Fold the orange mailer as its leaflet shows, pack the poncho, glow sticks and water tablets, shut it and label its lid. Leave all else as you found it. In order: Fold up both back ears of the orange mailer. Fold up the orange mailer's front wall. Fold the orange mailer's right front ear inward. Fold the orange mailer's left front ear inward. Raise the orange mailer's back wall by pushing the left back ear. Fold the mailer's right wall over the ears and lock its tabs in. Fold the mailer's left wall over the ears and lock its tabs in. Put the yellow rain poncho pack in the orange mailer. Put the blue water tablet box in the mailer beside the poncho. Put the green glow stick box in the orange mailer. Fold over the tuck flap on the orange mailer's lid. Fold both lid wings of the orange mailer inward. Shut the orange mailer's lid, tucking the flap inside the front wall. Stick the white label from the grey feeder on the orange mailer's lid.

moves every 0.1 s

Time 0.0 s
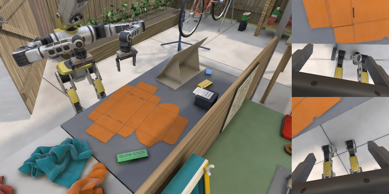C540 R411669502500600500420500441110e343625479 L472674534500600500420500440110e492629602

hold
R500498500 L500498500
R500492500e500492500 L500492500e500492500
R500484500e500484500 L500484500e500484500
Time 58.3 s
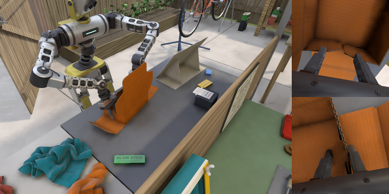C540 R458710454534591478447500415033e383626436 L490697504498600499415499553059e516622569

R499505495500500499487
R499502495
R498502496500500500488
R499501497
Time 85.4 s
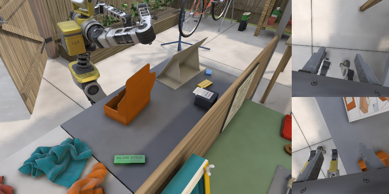C540 R505640562511599509566500425074e503595485 L472679640511599509566500425062e411618680

B506500504
L501500500 B519500506
B535500512
B547501517
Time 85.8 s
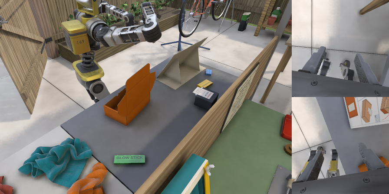C540 R511640568511599510568500426074e511595491 L477679645511599510567500426062e415618685

B555501519
B557501519
B553501518
B545501516
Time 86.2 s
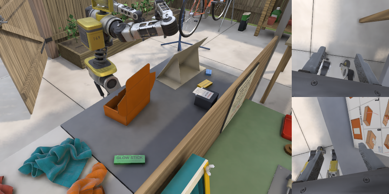C540 R533640590510599510572500431074e535595512 L494680666510599510572500430062e428618699

B533501512
B517500507
hold
hold
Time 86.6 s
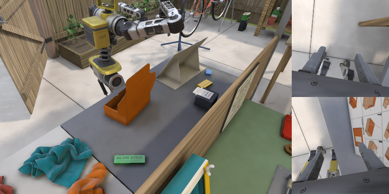C540 R537640596509599510573500432074e544595520 L498679671510599510573500432062e433618705

hold
hold
hold
hold
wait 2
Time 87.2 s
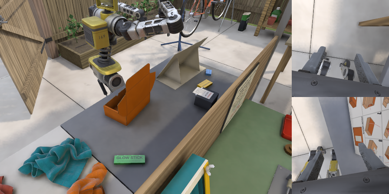C540 R537640596510599510573500432074e544595520 L498679670510599510573500432062e432618704

R518505487
R535508473500501500500
R542505467501502500500
R542499468501502500500
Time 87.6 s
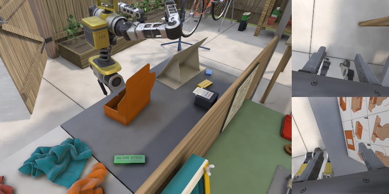C540 R549642586510599511572501431074e541601510 L498679670510599510573500432062e432618704

R541495469500502500500
R541493469500502500500
R542492468501502499500
R541493467501502499500
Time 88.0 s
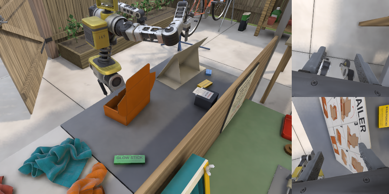C540 R565640574509599511571501429074e536605502 L498679670510599510573500432062e432618704

R540496466501502499500
R540500466500503499500
R539507466500503500500e496502495
R537514466500502499500e496501495
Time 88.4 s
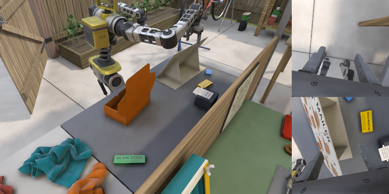C540 R585640557510599512568502426074e534607498 L498679670510599510573500432062e432618704

R534523468500502499500
R531531472500502499500
R526538476500502498500
R522542480500502498500
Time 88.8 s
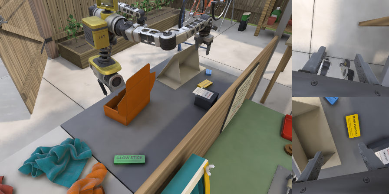C540 R597650545511599512566502425074e533610497 L498679670510599510573500432062e432617704

R518546484500502499500
R516549487500501499500
R513550490500501499500
R511550491500501498500
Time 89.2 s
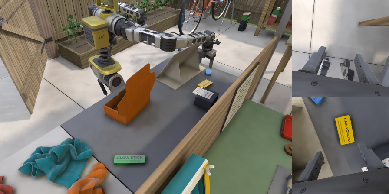C540 R605674538513598512564501423074e534613498 L498679670510599510573500432062e432617704

R509551494500501499500
R507548496500501499500
R504530498
hold
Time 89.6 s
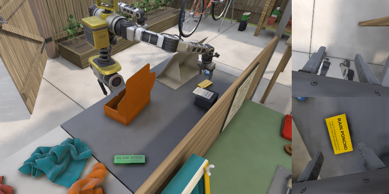C540 R608693535514598512563500422074e537616502 L498680670510599510573500432062e432617704

hold
R500499500
R501502500e502497502
R504513503501500499500
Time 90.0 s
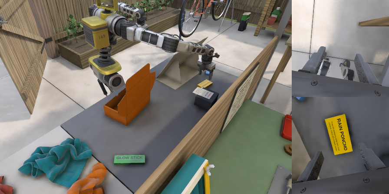C540 R609693535515598512563500422074e537616502 L498679670510599510573500432062e432617704

R507524506502500498497
R507530506502499497500
R508529507503499497500
R506525506502499497500
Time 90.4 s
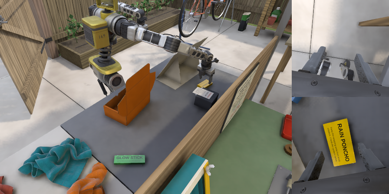C540 R611703538518597515564500423071e541620508 L498680670510599510573500432062e432617704

R505520504501500498500
R504517502501500498500
R503514503502500498497
R501508501
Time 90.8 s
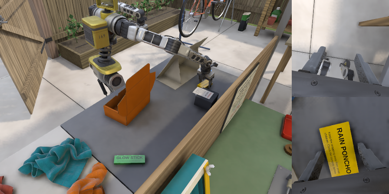C540 R613712539521596517564500423071e542624511 L498679670510599510573500432062e432617704

hold
R500500500
R500500500500500500497
hold
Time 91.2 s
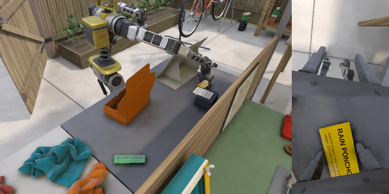C540 R614713540521596518564500423065e542624511 L498679670510599510573500432062e432617704

R500500500500500500497
hold
R500500500500500500497
hold
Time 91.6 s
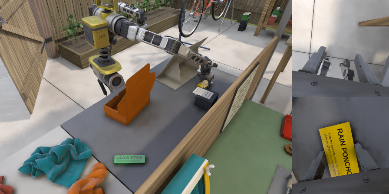C540 R614713540521596518564500423059e542624511 L498679670510599510573500432062e432617704

R500500500500500500497
hold
R500500500500500500497
hold
R500499500500500500497
R500493500
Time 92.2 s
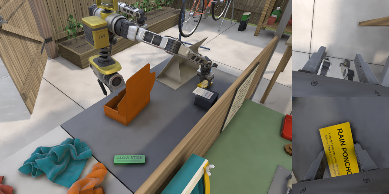C540 R614713540521596518564500423057e542624511 L498679670510599510573500432062e432617704

R500486500500500500497
R500482500e500488495
R500483500e499488495
R500490500e499497496
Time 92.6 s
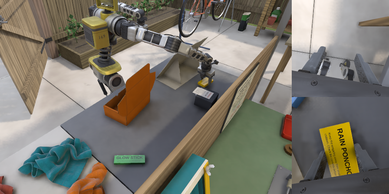C540 R614707540521596518564500423057e541620509 L498680670510599510573500432062e432618704

R500497500e500501499
Re501499501
hold
hold
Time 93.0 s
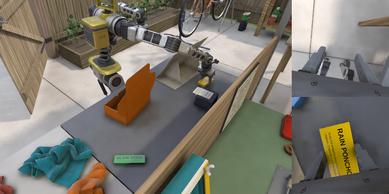C540 R614706540521596518564500423057e541620509 L498680670510599510573500432062e432618704

R498478501
R497456503
R494447504
R492449506500500501500
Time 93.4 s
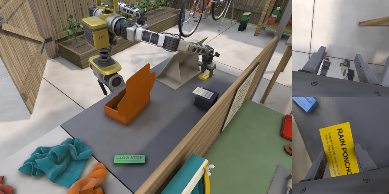C540 R613693541521596518564500423057e538615503 L498679670510599510573500432062e432618704

R491450507
R489451509500499501500
R487451510
R485452512500499501500
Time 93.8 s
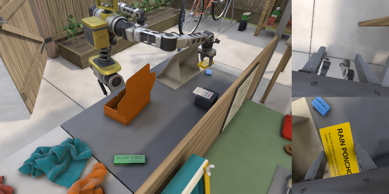C540 R607669544520596518565501424057e534612498 L498679670510599510573500432062e432618704

R482454514
R479456515
R475459517500500501500
R472463520
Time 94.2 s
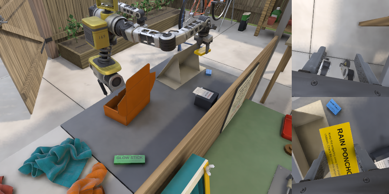C540 R598649551520596518565501424057e533610496 L498679670510599510573500432062e432618704

R468469523
R463475525
R460484526e499493501
R458493527500500500500
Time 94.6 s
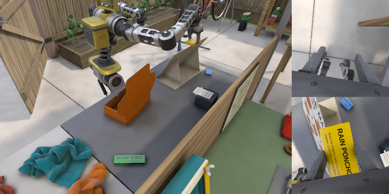C540 R583638562519596518565501424057e532608496 L498679670510599510573500432062e432618704

R457502527
R456509526500500500500
R457513526
R457515525500501500500
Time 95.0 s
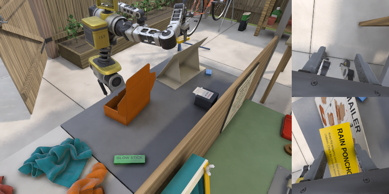C540 R564641573521596517565500424057e533607497 L498679670510599510573500432062e432618704

R458517524
R458517524
R457511525e512487519
R459504524501500500500
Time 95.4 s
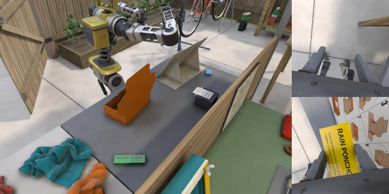C540 R545647584521596517564500423057e537604504 L498679670510599510573500432062e432618704

R475500514
R492500504
hold
hold
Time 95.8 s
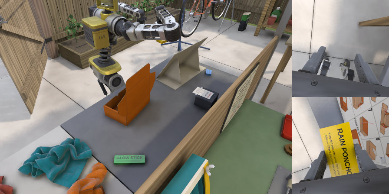C540 R539647588521596518564500423057e540601508 L498679670510599510573500432062e432618704

R500500500
hold
B500500505
B500500518
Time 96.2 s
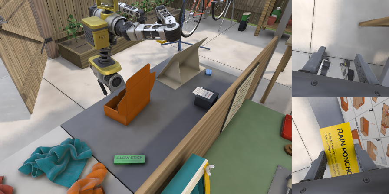C540 R539647589521596518564500423057e540602508 L497679671510599510573500432062e432618704

R500500501 B500500536
L499500501 B500500551
B500500558
B500500557
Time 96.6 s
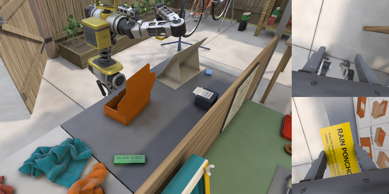C540 R537647603518596521574500433057e549601524 L484679679508599512582500443062e415618703

L500500500 B500500549
B500500534
B500500515
L501500499 B503500504
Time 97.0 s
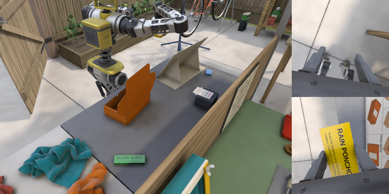C540 R534647615516596522581500441057e555601537 L473679684507599512588500452062e401618700

B511500503
B520500507
B529500511
B537501514
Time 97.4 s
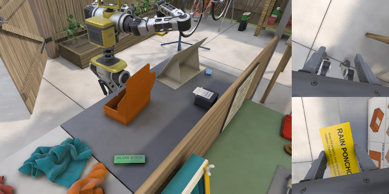C540 R539647625516596523583500443057e560601545 L477679693507599513589500454062e404618706

B544501517
B551501520
B556501522
B561501524
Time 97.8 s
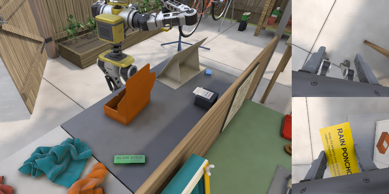C540 R550647650514596524586500449057e575601570 L484679714506599513592500460062e410618722

B564501525
B567502526
B568502527
B569502528
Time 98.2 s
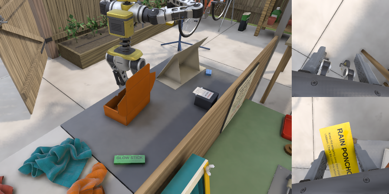C540 R561647684512596525590500456057e593601606 L490679742505599513595500468062e416618743

B568502527
B567502526
B564501525
B560501524
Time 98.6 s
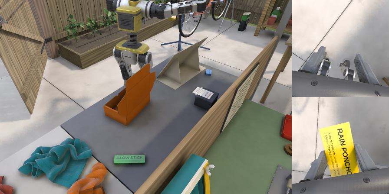C540 R570647717510596526593500463057e608601643 L494680770504599514597500475062e420618765

B554501522
B549501519
B542501516
R500499499 B535501514
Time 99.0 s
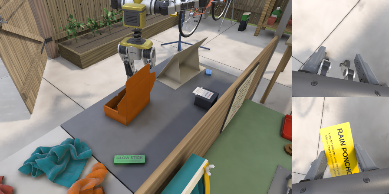C540 R574647742508596526595500469057e617601671 L495680790503599514598500481062e422618782

B527500511
B519500508
B510500504
B504500500
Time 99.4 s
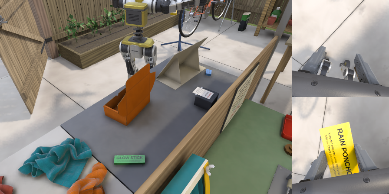C540 R575647750508596526596500471057e620601683 L496680796503599514599500483062e422618789

B504500494
B508500487
B514500480
L501501501 B519499473
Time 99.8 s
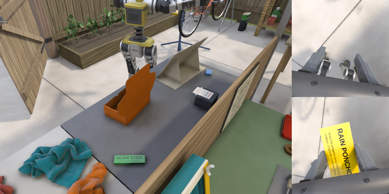C540 R578647750509596526594500467057e621601681 L500679799503599514598500479062e427618794

R501500500 L501500500 B524499466
B528499459
L501500500 B532499453
B535498447
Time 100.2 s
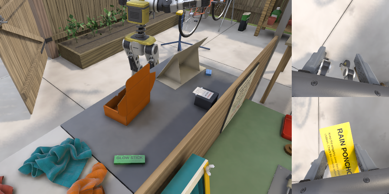C540 R590647749512596525590500456057e623602676 L519679808505599513595500467062e446618812

B539498442
R501501499 B542498437
B545497433
B548497429
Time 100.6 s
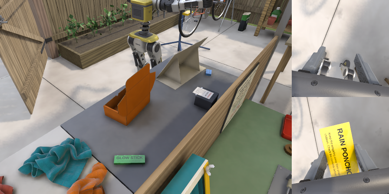C540 R610647745517596522578500437057e627602667 L553679817508599512585500448062e478618835

L501500500 B551497426
R500500500 B553496423
B554496420
B554496418
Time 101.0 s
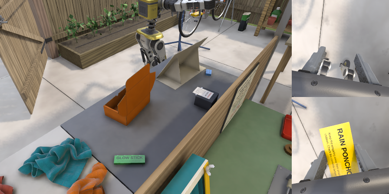C540 R631647736522596517561500421057e628602656 L593680820510599510570500429062e523618854

L500500499 B555495417
B556495417
B556496418
B555496418
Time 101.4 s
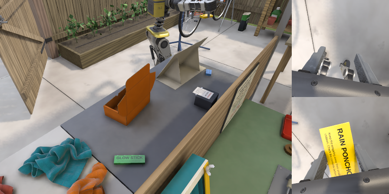C540 R650647720525596511539500408057e627602644 L635680811512599507550500413062e576618862

B554496420
B552496422
B551496425
B549497428
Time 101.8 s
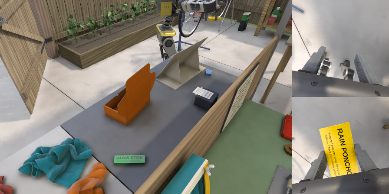C540 R663647702527596505516500401057e623602634 L670680794513599504528500404062e625618858

B546497431
B543497435
B539498441
B536499447
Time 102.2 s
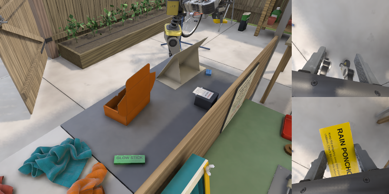C540 R670647687528596500499500400057e618602626 L692680776514599501511500401062e665618845

B532499452
B528499458
R500500500 B524499464
L499499501 B520499471
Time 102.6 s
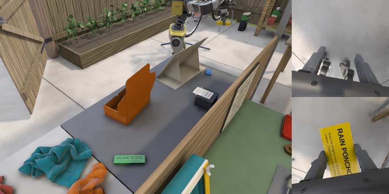C540 R673647675527596496485500401057e614602621 L707680761514599500498500400062e689618832

B515500478
L500500501 B510500485
R500499501 B505500492
B501500497
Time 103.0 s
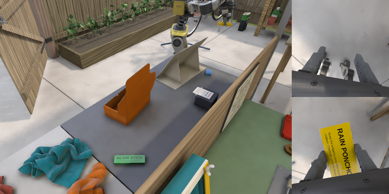C540 R675647671527596495480500402057e612602620 L713680754514599499493500400062e698618827

B500500496
B500500491
L500500500 B500500485
B500500479
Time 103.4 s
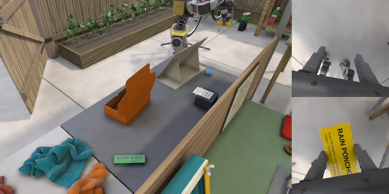C540 R672647669527596494477500403057e609602619 L713680751514599498490500401062e700618824

R499500500 B500500474
B500500470
L500500499 B501500466
B501500461
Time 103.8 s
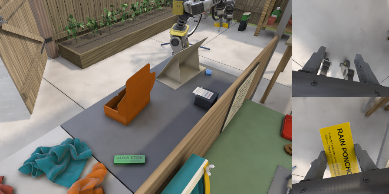C540 R665647663526596492469500405057e597602619 L712679742514599497482500402062e706618815

B500500456
B500500451
R499499500 B500500447
B500500444
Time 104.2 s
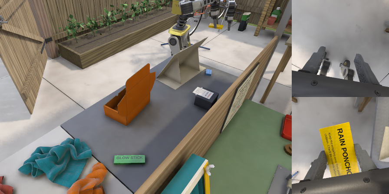C540 R649647654525596487454500411057e578602622 L710680723513599495465500406062e715618799

B500500440
B500500436
B500500433
B500500430
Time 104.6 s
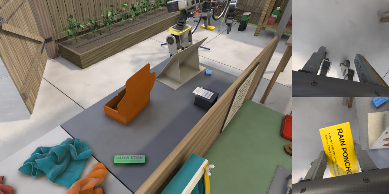C540 R630647647522596483437500422057e554602629 L702680703512599492447500415062e722618777

R499500500 B500500427
L499500499 B500500425
B500500423
L500500500 B500500420
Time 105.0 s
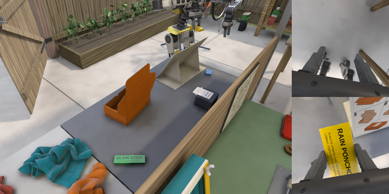C540 R608647644518596479423500437057e527602644 L691680683510599490431500427062e725618748

B500500418
B500500417
B500500416
B500500416
